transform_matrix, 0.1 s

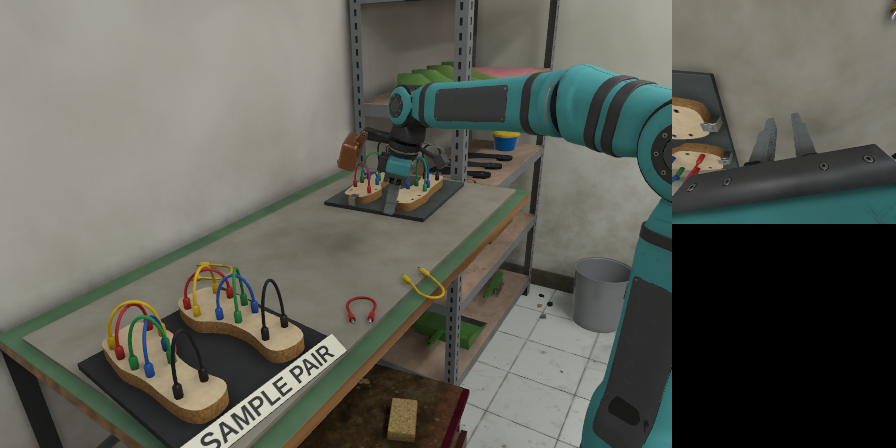R 568 -214 87, 22 7 -97, -37 93 -2, 22. Camera 47 670 490, 56 -73 -39, -81 -58 -6
matrix: -0.901 -0.372 0.224 0.568 -0.365 0.928 0.071 -0.214 -0.234 -0.018 -0.972 0.087; gripper: 0.022

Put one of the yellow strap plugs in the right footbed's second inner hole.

matrix: -0.794 -0.593 0.138 0.551 -0.584 0.805 0.102 -0.196 -0.171 0.001 -0.985 0.087
